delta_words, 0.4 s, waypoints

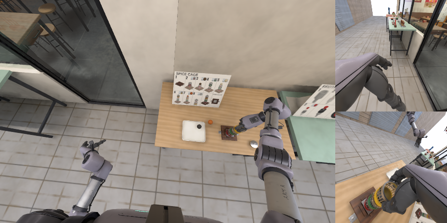R 505 772 181, 0 100 0, -95 0 -32, 51, tips 15 13 124, 23 79 125, 5 79 125, -12 43 56, -28 41 51. L -466 765 84, -1 82 58, 98 -10 15, 96, tips 15 12 123, 26 -105 124, 5 -106 125, -16 -106 122, -40 -102 103. Base. Camera 963, 0 93 36, 100 0 0

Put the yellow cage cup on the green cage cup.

R right 1 down 3 near 1 cw 41 close 15t501517498i499491499m500491498r500500500l500500500 L right 0 B500500500
